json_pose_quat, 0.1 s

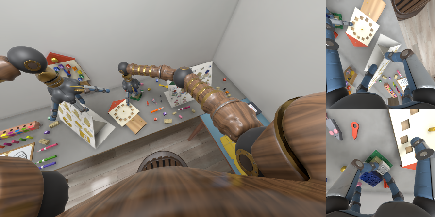R 738 141 69, 1 0 -100, 48 88 1, 25, tips 0 -21 177, 115 0 177, 0 23 178, -116 0 177. L 483 363 343, 0 0 -100, -89 -46 0, 39, tips 0 29 179, 146 0 158, 0 -30 179, -144 0 159. Base. Camera 102 -8 857, 48 -9 -87, -18 -98 0
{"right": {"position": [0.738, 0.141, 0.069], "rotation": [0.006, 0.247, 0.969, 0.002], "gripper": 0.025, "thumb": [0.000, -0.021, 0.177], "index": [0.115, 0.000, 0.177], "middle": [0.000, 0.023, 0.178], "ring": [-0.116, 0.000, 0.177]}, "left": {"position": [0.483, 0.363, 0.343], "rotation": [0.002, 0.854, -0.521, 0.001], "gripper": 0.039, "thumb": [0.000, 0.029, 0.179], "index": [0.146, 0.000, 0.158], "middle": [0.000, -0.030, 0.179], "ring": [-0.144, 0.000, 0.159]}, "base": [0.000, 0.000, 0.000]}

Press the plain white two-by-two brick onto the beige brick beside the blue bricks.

{"right": {"position": [0.738, 0.142, 0.064], "rotation": [0.007, 0.247, 0.969, 0.003], "gripper": 0.010, "thumb": [0.000, 0.004, 0.161], "middle": [0.000, -0.015, 0.152]}, "left": {"position": [0.484, 0.363, 0.343], "ring": [-0.147, 0.000, 0.157]}}
